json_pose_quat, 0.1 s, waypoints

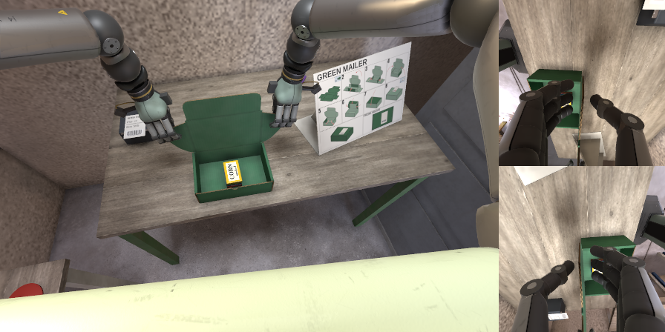R 625 -147 996, -4 16 -99, -99 -10 2, 25, tips 0 -21 144, 23 21 146, 0 22 146, -23 22 146. L 603 184 997, -1 -18 -98, 100 5 -2, 26, tips 0 22 145, 23 -21 146, 0 -22 146, -23 -21 146. Base. Head -6 58. Camera 126 -7 1540, 52 -5 -85, -10 -100 0
{"right": {"position": [0.625, -0.147, 0.996], "rotation": [0.048, -0.738, 0.669, 0.068], "gripper": 0.025, "thumb": [0.000, -0.021, 0.144], "index": [0.023, 0.021, 0.146], "middle": [0.000, 0.022, 0.146], "ring": [-0.023, 0.022, 0.146]}, "left": {"position": [0.603, 0.184, 0.997], "rotation": [0.058, 0.687, 0.721, -0.068], "gripper": 0.026, "thumb": [0.000, 0.022, 0.145], "index": [0.023, -0.021, 0.146], "middle": [0.000, -0.022, 0.146], "ring": [-0.023, -0.021, 0.146]}, "base": [0.000, 0.000, 0.000], "head": [-0.100, 1.018]}

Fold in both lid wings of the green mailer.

{"right": {"position": [0.624, -0.145, 0.991], "rotation": [0.049, -0.736, 0.672, 0.067], "gripper": 0.008, "thumb": [0.000, -0.012, 0.145], "index": [0.023, 0.012, 0.147], "middle": [0.000, 0.011, 0.147], "ring": [-0.023, 0.012, 0.146]}, "left": {"position": [0.602, 0.184, 0.992], "rotation": [0.061, 0.684, 0.724, -0.067], "gripper": 0.011, "thumb": [0.000, 0.014, 0.145], "index": [0.023, -0.011, 0.146], "middle": [0.000, -0.013, 0.146], "ring": [-0.023, -0.010, 0.146]}, "head": [-0.103, 1.018]}
